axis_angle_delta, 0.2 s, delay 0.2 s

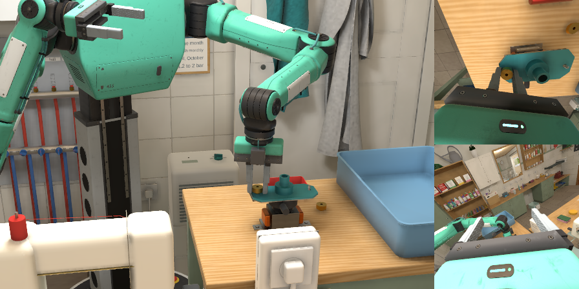R 500 -167 504, 73 68 -7, 67 -72 -17, 110. L 628 86 111, 0 -1 -100, 62 78 -1, 25. Base. Camera 1683 -672 733, -79 48 -37, 52 85 0

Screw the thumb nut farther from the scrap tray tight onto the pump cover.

right rotation: -0.75 0.66 -0.05 0.1
left position: 0.2 0.1 -0.1; rotation: 0.00 -0.01 1.00 35.2; gripper: 4.0
base: 0.0 0.0 0.0
